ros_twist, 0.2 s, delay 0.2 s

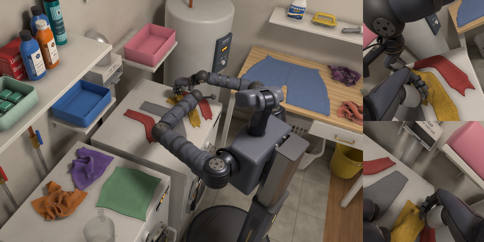R 680 -221 915, 18 5 -98, 94 27 19, 0, tips 16 44 122, 21 57 125, 4 55 124, -12 51 122, -28 54 109. L 528 -184 915, 2 -2 -100, -76 65 -3, 0, tips 16 -44 122, 21 -58 125, 4 -56 124, -12 -53 122, -28 -55 109. Base. Camera -315 944 2224, 44 -55 -71, -74 -67 6

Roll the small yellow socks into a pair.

right_twist: {linear: {x: 0.002, y: 0.007, z: -0.002}, angular: {x: 0.01, y: 0.01, z: 0.03}}
right_gripper: {position: 0.000}
right_thumb: {thumb_x: 0.000, thumb_y: 0.000, thumb_z: 0.000}
right_index: {index_x: 0.000, index_y: 0.000, index_z: 0.000}
right_middle: {middle_x: 0.000, middle_y: 0.000, middle_z: 0.000}
right_ring: {ring_x: 0.000, ring_y: 0.000, ring_z: 0.000}
right_little: {little_x: 0.000, little_y: 0.000, little_z: 0.000}
left_twist: {linear: {x: -0.001, y: -0.002, z: -0.003}, angular: {x: 0.01, y: -0.02, z: 0.03}}
left_gripper: {position: 0.000}
left_thumb: {thumb_x: 0.000, thumb_y: 0.000, thumb_z: 0.000}
left_index: {index_x: 0.000, index_y: 0.000, index_z: 0.000}
left_middle: {middle_x: 0.000, middle_y: 0.000, middle_z: 0.000}
left_ring: {ring_x: 0.000, ring_y: 0.000, ring_z: 0.000}
left_little: {little_x: 0.000, little_y: 0.000, little_z: 0.000}
cmd_vel: {linear: {x: 0.000, y: 0.000}, angular: {z: 0.00}}
